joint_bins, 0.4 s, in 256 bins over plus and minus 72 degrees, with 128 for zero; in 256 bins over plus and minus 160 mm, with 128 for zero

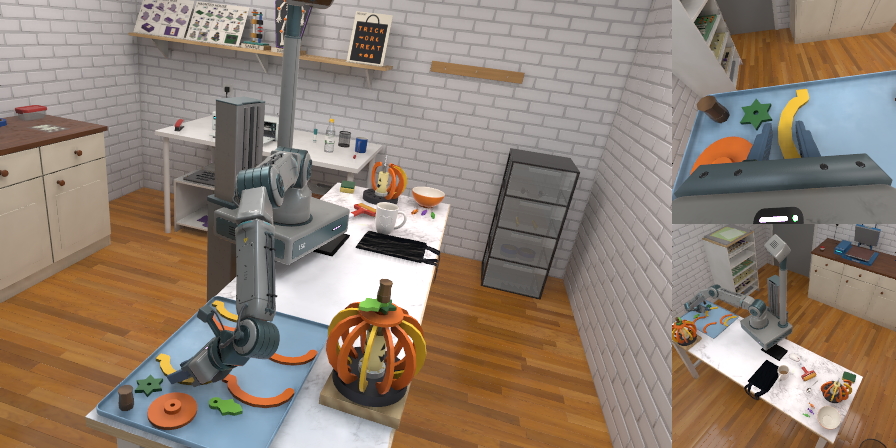R joints 66 77 18 56 -64 84 -41, 244 -598 27, -75 -16 -64, -20 98 0, 33. Torso joints 567. Base. Camera 893 -1174 738, -45 81 -38, 85 52 11

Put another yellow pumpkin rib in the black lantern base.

128 130 128 126 128 128 128 76 128 128 128 128
